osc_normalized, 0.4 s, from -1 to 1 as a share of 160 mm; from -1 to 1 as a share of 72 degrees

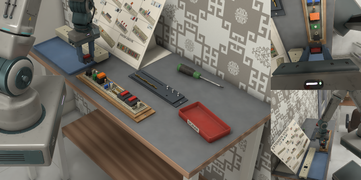R 225 389 83, 0 0 -100, -75 -66 0, 40. Base. Camera 434 -976 951, -1 80 -60, 100 1 -1

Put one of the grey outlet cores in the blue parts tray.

[-0.370, 0.438, 0.001, 0.000, 0.000, 0.000, 0.33, 0.000, 0.000, 0.000]
